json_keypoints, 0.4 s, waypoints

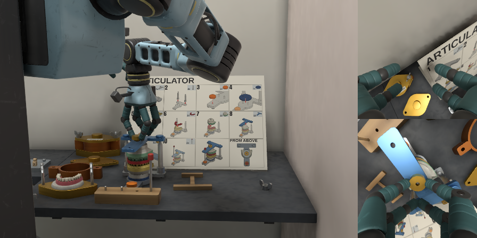R 383 114 134, 4 0 -100, 2 100 0, 21, tips 19 -18 130, 19 19 130, -19 6 126, -19 -5 126. L 512 319 270, 60 12 -79, 5 -99 -11, 49, tips 18 33 116, 19 -33 116, -19 -32 116, -19 32 116. Base. Camera -428 -743 398, 73 65 -19, 66 -75 -1
{"right": {"points": [377.7, 114.4, 254.4, 382.1, 93.6, 134.5, 383.0, 134.2, 134.4], "thumb": [18.9, -17.8, 130.4], "index": [18.6, 19.0, 130.3], "middle": [-18.6, 6.2, 126.4], "ring": [-18.6, -5.3, 126.4]}, "left": {"points": [439.2, 305.3, 364.9, 513.3, 285.1, 266.4, 509.7, 353.8, 273.9], "thumb": [18.5, 32.6, 116.0], "index": [18.6, -32.7, 116.1], "middle": [-18.6, -32.3, 116.1], "ring": [-18.6, 32.5, 116.0]}, "base": [0.0, 0.0, 0.000]}

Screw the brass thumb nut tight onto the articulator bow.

{"right": {"points": [372.8, 104.0, 252.7, 362.6, 92.5, 133.0, 385.7, 104.4, 132.7], "thumb": [19.0, -3.2, 125.2], "index": [18.6, -3.8, 120.9], "middle": [-18.6, -2.6, 122.2], "ring": [-18.6, 3.5, 122.1]}, "left": {"points": [439.7, 305.6, 364.6, 513.8, 285.3, 266.1, 510.1, 354.1, 273.6], "thumb": [18.5, 32.0, 116.3], "index": [18.6, -33.0, 116.2], "middle": [-18.6, -31.9, 116.4], "ring": [-18.6, 32.5, 116.6]}, "base": [-0.2, 0.0, 0.000]}
